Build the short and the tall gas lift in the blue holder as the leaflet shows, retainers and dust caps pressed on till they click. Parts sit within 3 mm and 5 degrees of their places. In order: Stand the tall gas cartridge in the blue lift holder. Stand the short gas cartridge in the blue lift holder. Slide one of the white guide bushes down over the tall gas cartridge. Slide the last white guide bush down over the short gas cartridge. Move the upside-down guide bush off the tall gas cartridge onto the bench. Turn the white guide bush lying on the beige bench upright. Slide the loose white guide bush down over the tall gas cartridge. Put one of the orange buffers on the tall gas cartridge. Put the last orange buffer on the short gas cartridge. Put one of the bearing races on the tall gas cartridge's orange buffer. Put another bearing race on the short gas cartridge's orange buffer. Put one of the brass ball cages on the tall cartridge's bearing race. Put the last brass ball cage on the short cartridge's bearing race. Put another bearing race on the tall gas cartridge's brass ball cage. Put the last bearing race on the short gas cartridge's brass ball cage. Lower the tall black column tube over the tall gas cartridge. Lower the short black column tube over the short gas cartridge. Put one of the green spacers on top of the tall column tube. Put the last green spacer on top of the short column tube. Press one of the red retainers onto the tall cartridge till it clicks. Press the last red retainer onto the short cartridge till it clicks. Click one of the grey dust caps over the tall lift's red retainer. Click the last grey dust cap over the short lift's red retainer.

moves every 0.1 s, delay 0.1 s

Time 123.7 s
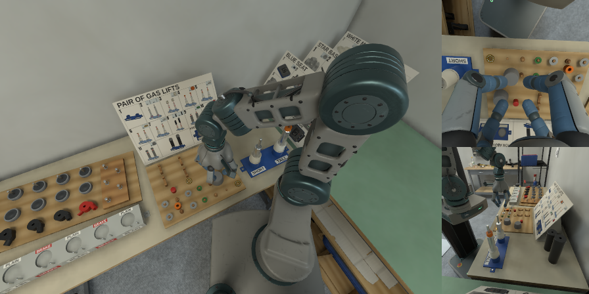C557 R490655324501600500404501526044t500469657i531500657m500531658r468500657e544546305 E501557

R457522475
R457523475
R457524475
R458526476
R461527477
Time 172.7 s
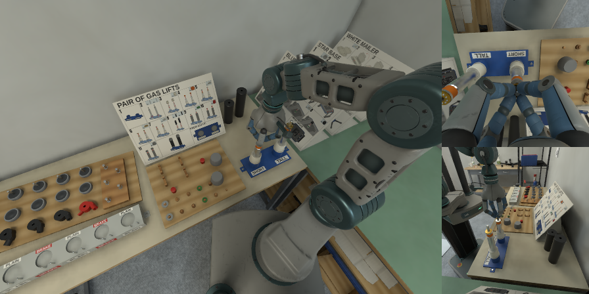C557 R537644356500600501406500535009t500487656i517500656m500516656r488500656e568546298 E501557

R500512500e499504504
hold
hold
R500500500
hold
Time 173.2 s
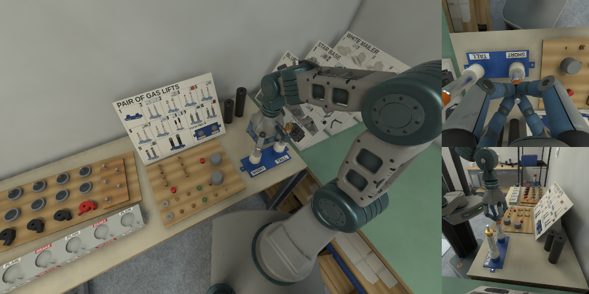C557 R537648356500600501406500535009t500487656i517500655m500516656r488500656e567547300 E501557

hold
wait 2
Rt500499500i498500499m500498499r501500499
Rt500492501i504500501m500505501r493500501
Rt500486502i510500502m500511502r485500502
Rt500486502i512500502m500513502r484500502
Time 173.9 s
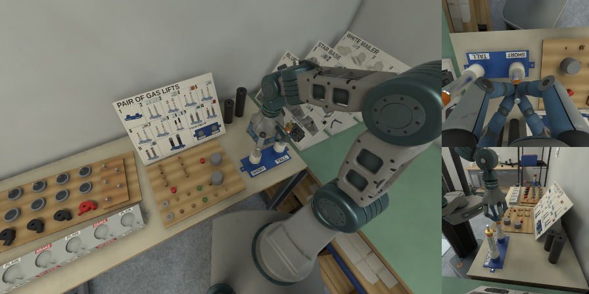C557 R537648355500600501406500535020t500480657i520500656m500519656r483500656e567547300 E501557

hold
hold
hold
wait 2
R500485500
R498470499
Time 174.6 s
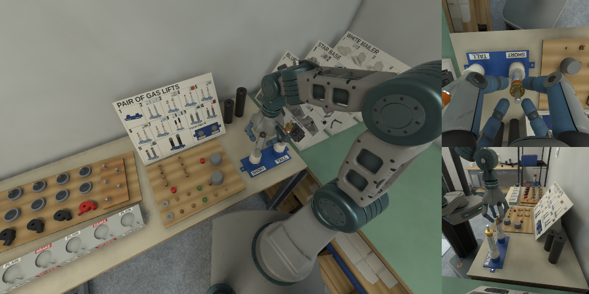C557 R537648355500600501406500535038t500471658i529500657m500529658r472500657e568547299 E501557

R487466493
R475473487
R463488482499499500500
R456502478
R454512476499498500500
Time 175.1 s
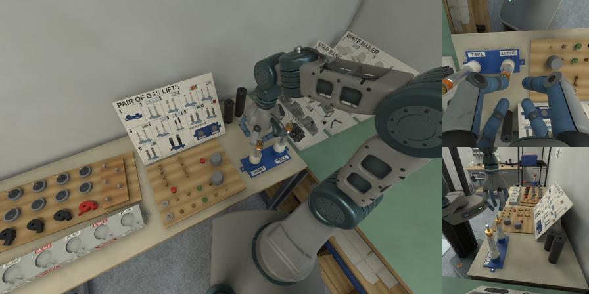C557 R528635351500600502406499534038t500471658i529500657m500529658r472500657e568545295 E501557

R454515476
R455517477500499500500
R455518478500499500500
R456520477
R456520477500498501500
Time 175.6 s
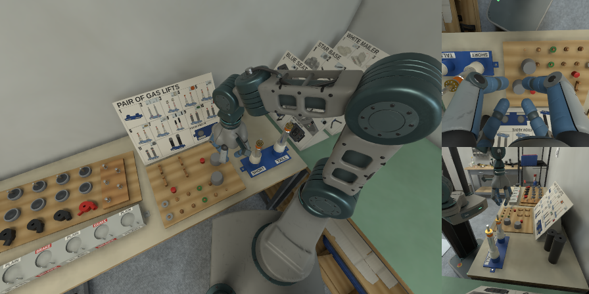C557 R504643338501600501405501532038t500471658i529500657m500529658r472500657e557546301 E501557

R456521478e466509508
R456521478499498501500
R457521478
R457522478500499501500
R457523478500499501500
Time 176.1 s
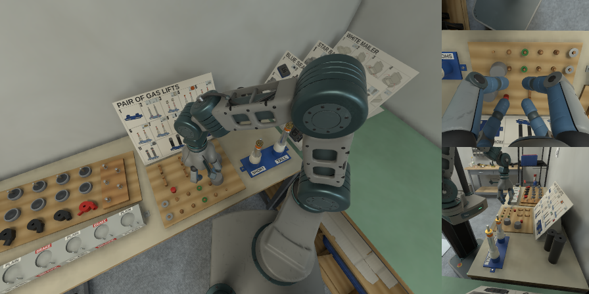C557 R478656325501600500405501530038t500471658i529500657m500529658r472500657e533552307 E501557

R457522478500498501500
R457523479
R458524478
R459526479500499501500
R461527480
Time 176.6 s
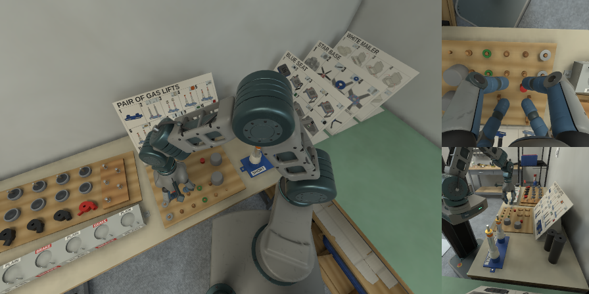C557 R458667314501600501404501528038t500471658i529500657m500529658r472500657e515558307 E501557

R469525485500499501500
R479521490
R490513495
hold
hold
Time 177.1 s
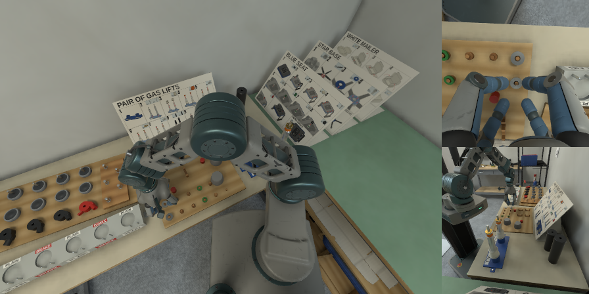C557 R444679306501600501404501527038t500471658i529500657m500529658r472500657e499567305 E501557

hold
hold
R500513500e496509500
R500526501499500500500e491515502
R500527501e490516502
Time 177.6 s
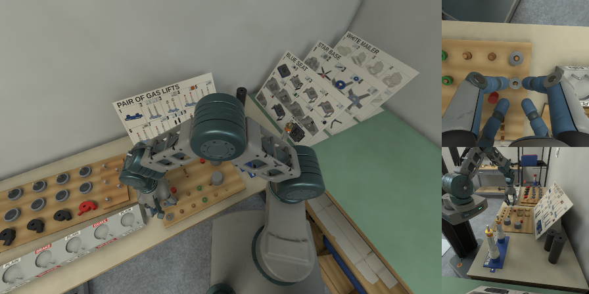C557 R443680307500600501404500527038t500471658i529500657m500529658r472500657e498568305 E501557

R500520500
R501511500
hold
hold
hold
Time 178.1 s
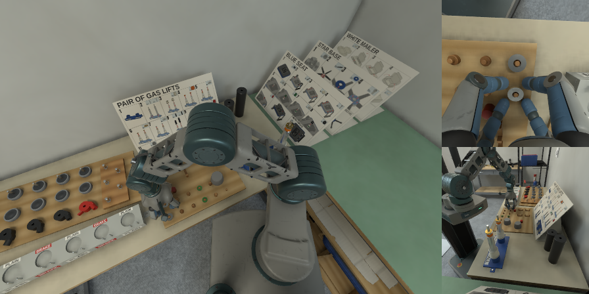C557 R444689307500600500404500527038t500471658i529500657m500529657r472500657e495573305 E501557

Rt500506500i495500500m500495500r505500500
hold
Rt500506500i495500500m500495500r505500500
Rt500506499i495500500m500495500r505500500
Rt500506499i495500500m500495500r505500500
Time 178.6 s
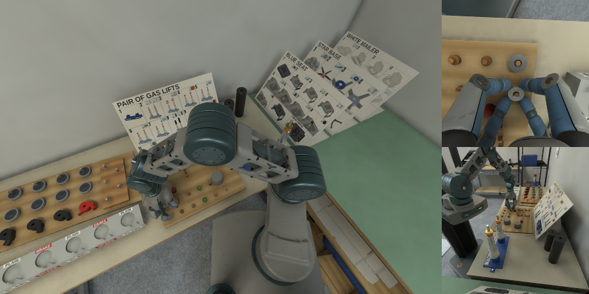C557 R444689307500600500404500527027t500478658i523500657m500523658r477500658e495573305 E501557

Rt500504500i495500500m500495500r505500500
Rt500502499i497500499m500497499r503500499
Rt500505497i493500496m500492496r507500496
hold
hold
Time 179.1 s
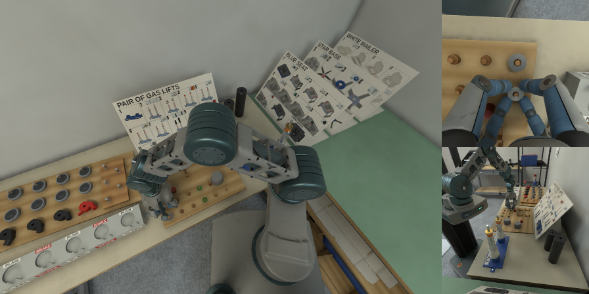C557 R444689307500600500404500527024t500479657i522500658m500522658r479500657e495573305 E501557

Rm500493497
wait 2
R502486501
R506471503
R518463509
R530464515
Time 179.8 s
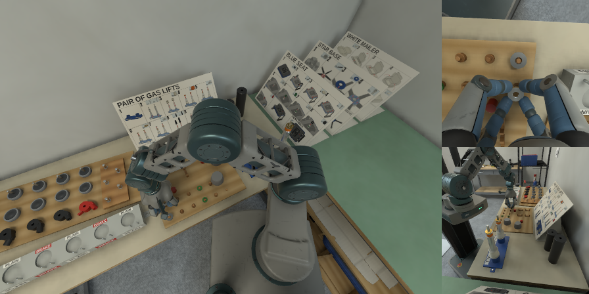C557 R445684307500600500404500527023t500480657i522500657m500522658r479500657e498570305 E501557

R538466520
R541469521
R543472522
R544474523
R546476523
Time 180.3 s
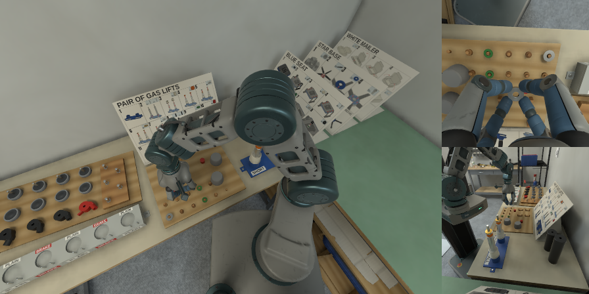C557 R466665319499600500404499527023t500480657i522500657m500522658r479500657e525555308 E501557

R546477523
R545477524
R546477524
R546478524
R546479524
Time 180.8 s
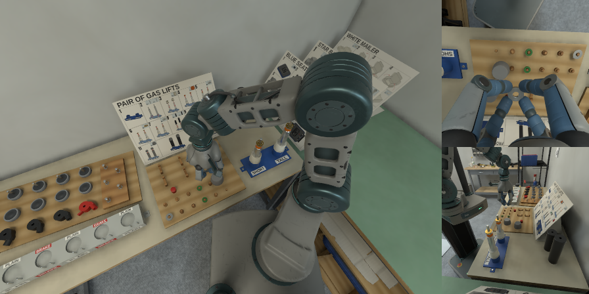C557 R490652331499600500404499527023t500480657i522500657m500522658r479500657e548548305 E501557

R546480524
R546480524
R547480524
R547480524m500492497
R546480524
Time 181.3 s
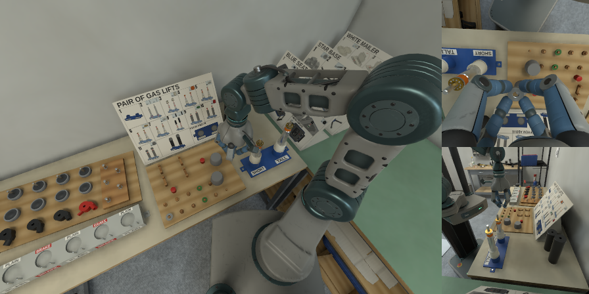C557 R512643343499600500404500527023t500480657i522500657m500522658r479500657e561546300 E501557

R546480525
R546481525
R547482524
R547482524
R547483525
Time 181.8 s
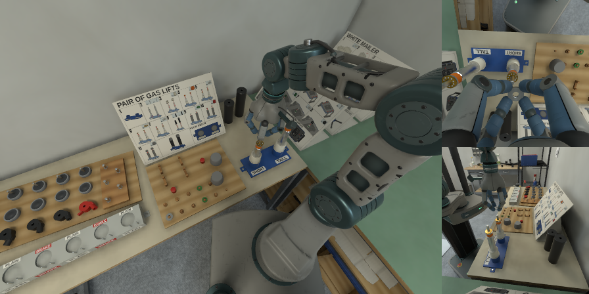C557 R537632356499600499404500527023t500480657i522500657m500522658r479500657e570546295 E501557

R547485525
R546487524
R539493520
R529500516e507504511
R515502509
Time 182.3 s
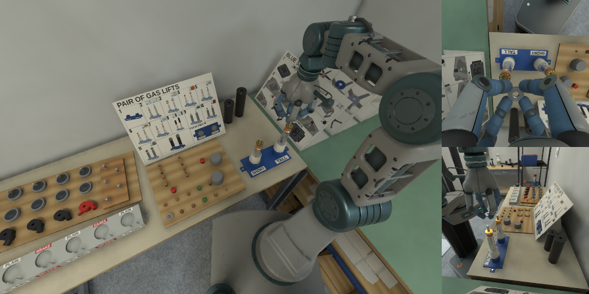C557 R563625369499600499404500527023t500480657i522500657m500522658r479500657e574547300 E501557

R505501503
hold
R499500500
hold
R500505499t500503499i494501498m500492496r505501498
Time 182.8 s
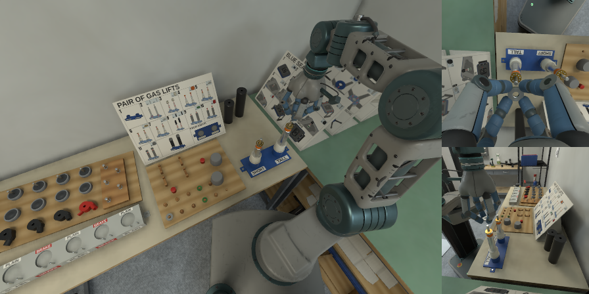C557 R565626371500600500404500527023t500480657i522500657m500522658r479500657e575547300 E501557

R500514499
R500519499
R500517499
R500514499
R500513499
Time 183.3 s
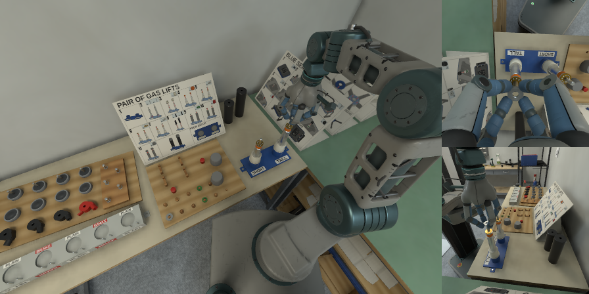C557 R565633370500600500404500527023t500479657i521500657m500521657r479500657e575548302 E501557

R500515499
R500517500
R501514500
R501507500
hold
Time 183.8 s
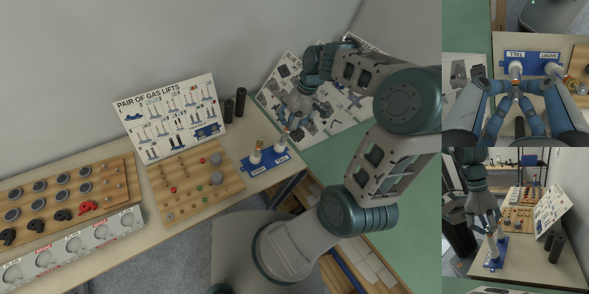C557 R565640370500600499404500527023t500479658i521500657m500521657r479500657e575549304 E501557

hold
Ri496500498m500495498r504500499
Rt500501499i498500499m500498499r501500499
Rt500499500i501500500m500501500r499500500
Rt500497500i503500500m500503500r497500500
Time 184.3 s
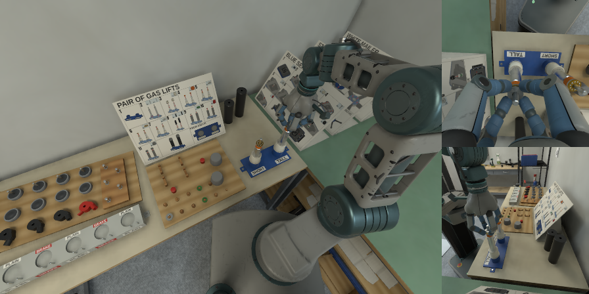C557 R566641370500600500404500527025t500478657i522500657m500522657r478500657e575549304 E501557

Rt500495500i505500500m500505500r495500500
Rt500493500i506500500m500507500r494500500
Rt500495500m500504500
Rt500498500i502500500
hold
hold
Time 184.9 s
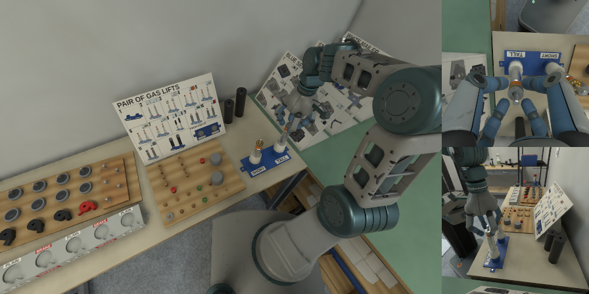C557 R566640370500600500404500527038t500471658i528500657m500528657r472500657e575549304 E501557

R500484500
R498467499
R493457495
R485458490500499500500
R471471482
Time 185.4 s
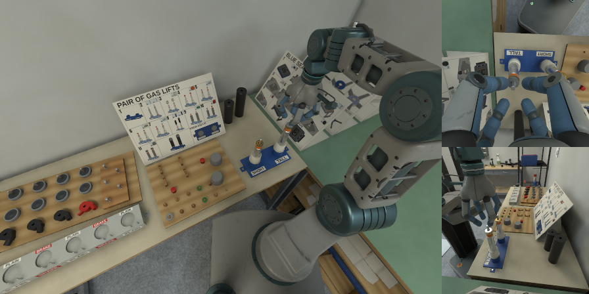C557 R563625368500600500404500526037t500472657i528500657m500528657r472500657e574547298 E501557

R459487475
R454500471499499500500
R454508470
R455514470499499500500
R455516471
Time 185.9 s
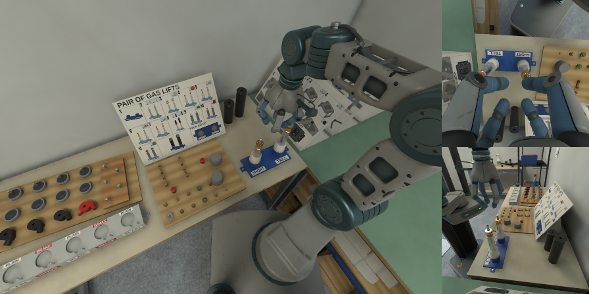C557 R542624355501600500403500525037t500472657i528500657m500528657r472500657e573545291 E501557

R455518471499499501500
R456520471500498501500
R456521471
R456522472
R457522473499499501500
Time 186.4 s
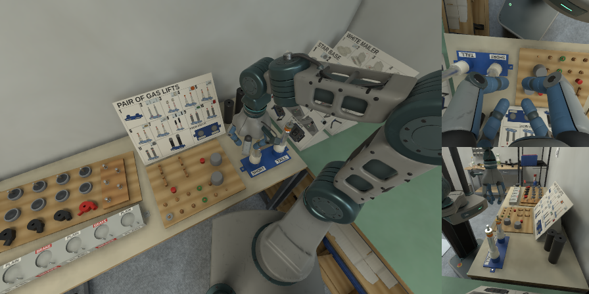C557 R517635338501600501403501523037t500472657i528500657m500528657r472500657e568545294 E501557

R458523473
R458523472499499501500
R458524472500498501500e469505511
R458524473e465506509
R458524472e462507508
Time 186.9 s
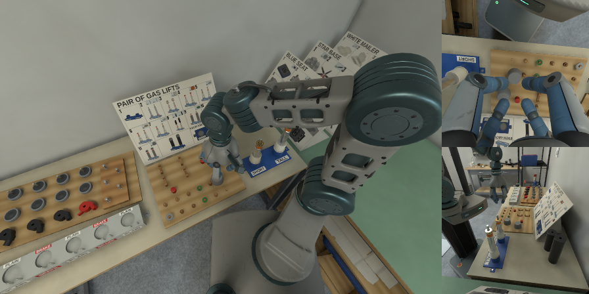C557 R495647323501600501402501521037t500472657i528500657m500528657r472500657e553547301 E501557

R457524473499499501500
R458524473
R459524473500499501500
R458525473
R458526474500499501500
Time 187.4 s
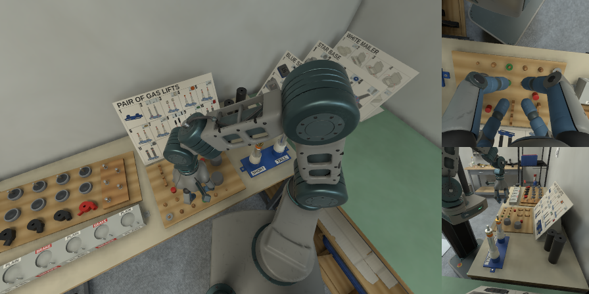C557 R473660309501600500402501520037t500472657i528500657m500528657r472500657e529552303 E501557

R459527474500498501500
R460528475
R462528476
R469526481
R479523487
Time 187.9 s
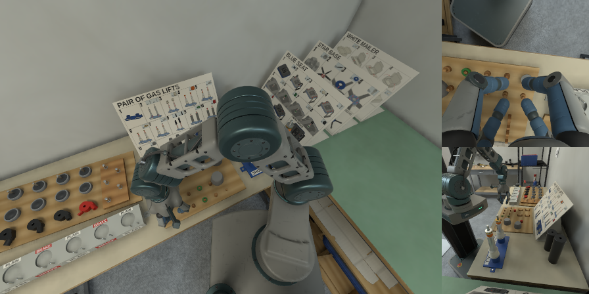C557 R453675296501600500402501519037t500472657i528500657m500528657r472500657e506562300 E501557

R489514494500499501500e488511497
Re498505499
hold
R500499500
hold
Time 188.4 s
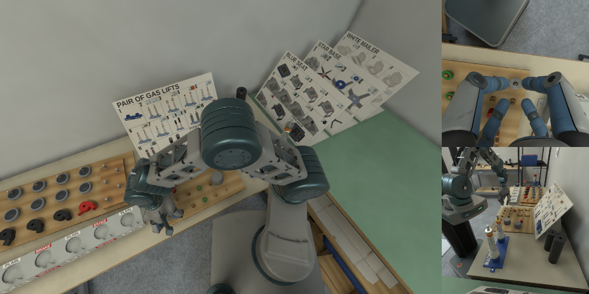C557 R450678294500600500402500518037t500472657i528500657m500528657r472500657e503564299 E501557

R500507500
R500521501499500500500
R499528502
R499525501
R500515500
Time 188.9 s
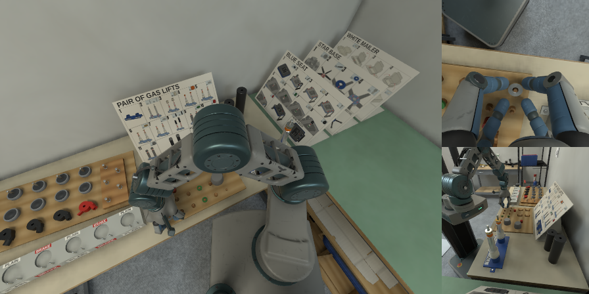C557 R450687294501600500402501518037t500472657i528500657m500528657r472500657e499568299 E501557

R500506500
hold
R500500500
hold
Rt500505500i495500500m500496500r504500500
hold
Rt500505500i495500500m500496500r505500500
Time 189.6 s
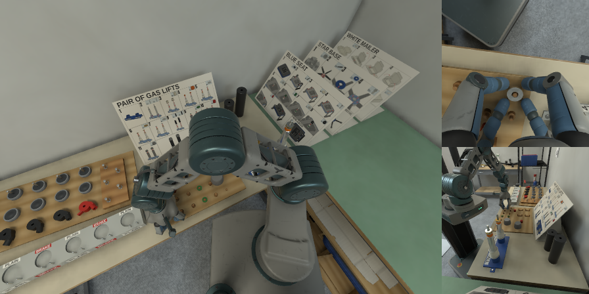C557 R450689294500600500402500518034t500474658i526500657m500526657r473500657e497570299 E501557

Rt500505500i495500500m500496500r505500500
Rt500505500i495500500m500496500r505500500
Rt500506500i495500500m500496500r505500500
Rt500501500i499500500m500499500r501500500
Rt500504497i494500497m500495497r505500497
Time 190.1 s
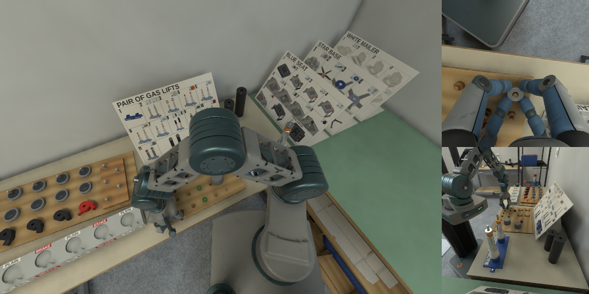C557 R450689294500600500402501518024t500479659i521500658m500522658r478500658e497570299 E501557

Rt500505497i493500496m500493496r507500496
hold
hold
R504487503m500495498
R509473506
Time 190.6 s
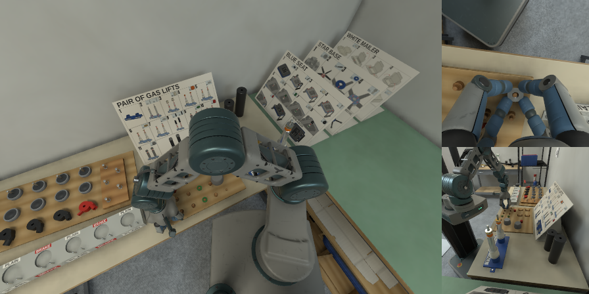C557 R450689294500600500402500518023t500480657i520500657m500521657r479500657e497570299 E501557

R521466514
R533468522
R539470527
R541471528
R541472528
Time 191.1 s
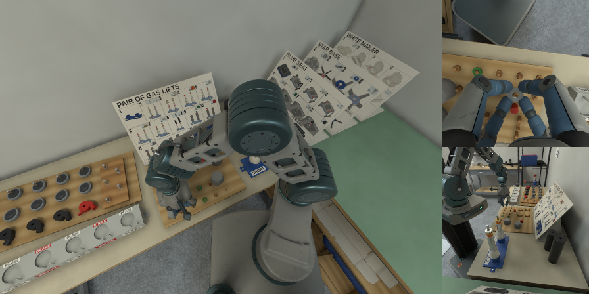C557 R466671306499600500402499518023t500480657i520500657m500522657r479500657e519556303 E501557

R542473528
R542474529
R542475529
R542475529
R542475529
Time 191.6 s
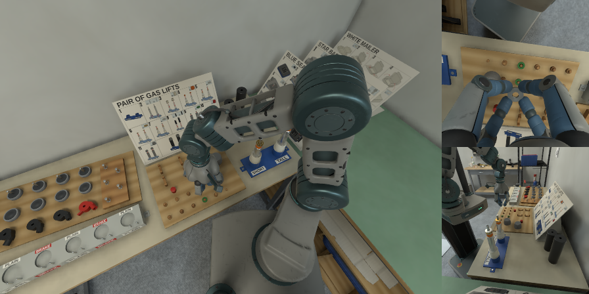C557 R488657321499600499402500518023t500480657i520500657m500522657r479500657e544548304 E501557

R542475529
R543476529
R543476530
R543476530
R542476530
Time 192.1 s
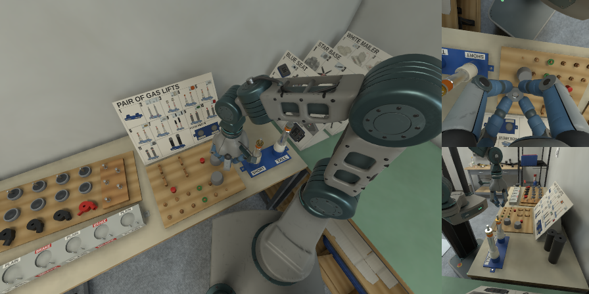C557 R511644337499600499402500518023t500480657i520500657m500522657r479500657e562546298 E501557

R542477530
R543479531
R543482530
R537490526
R527498519
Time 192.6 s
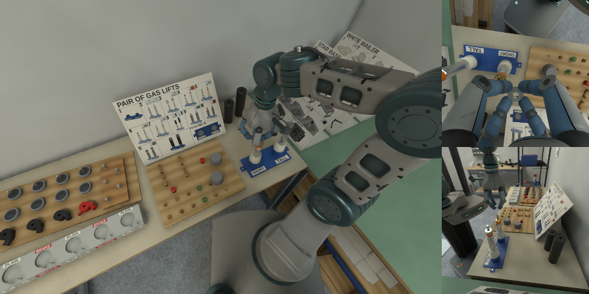C557 R531634351499600499402500518023t500480657i520500657m500522657r479500657e569545295 E501557

R514501511
R505501504
hold
hold
hold
